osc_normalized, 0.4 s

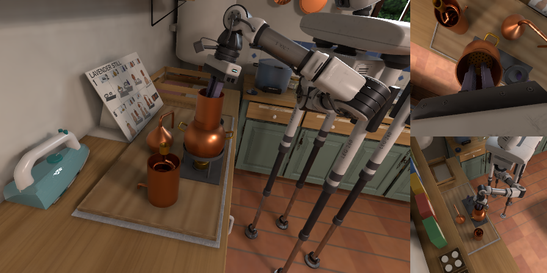R 715 28 270, 24 3 -97, 13 -99 0, 13. Base. Camera 1006 590 524, -39 -76 -52, -91 39 11

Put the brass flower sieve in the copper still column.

[0.001, 0.000, -0.023, 0.000, 0.000, 0.000, 0.55, 0.000, 0.000, 0.000]
